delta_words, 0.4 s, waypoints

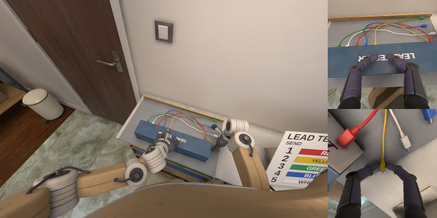R 296 712 258, 0 100 1, 84 0 53, 19, tips 0 -18 146, 0 18 146. L 30 630 287, 27 68 68, 93 -1 -37, 18, tips 0 18 146, 0 -17 147. Base. Camera 738, 0 81 59, 100 0 0

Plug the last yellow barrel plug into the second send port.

R down 2 tipaway 0 close 8t500504500i500496500 L left 2 down 10 near 2 tipnear 1 tipleft 1 open 14t500509503i500495502 B500500501
